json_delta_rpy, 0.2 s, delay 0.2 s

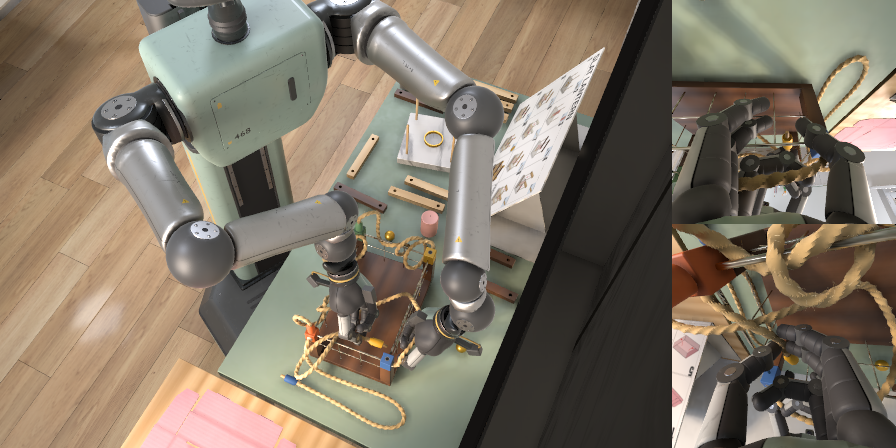R 501 -47 102, 42 -9 -91, -42 87 -28, 3, tips 0 -12 146, 23 2 142, 0 10 146, -23 -21 97. L 576 15 94, -31 -33 -89, 56 -82 11, 26, tips 0 23 145, 23 -25 146, 0 -21 147, -23 22 97. Base. Camera 990 -337 1442, -46 25 -85, 56 83 -6

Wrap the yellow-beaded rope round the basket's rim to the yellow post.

{"right": {"position": {"x": 11.7, "y": 8.1, "z": -1.2}, "rotation": {"roll": 0.3, "pitch": -0.6, "yaw": 0.0}, "grip": 0.00}, "left": {"position": {"x": -0.2, "y": -1.3, "z": -1.8}, "rotation": {"roll": -0.5, "pitch": 1.1, "yaw": 1.0}}}
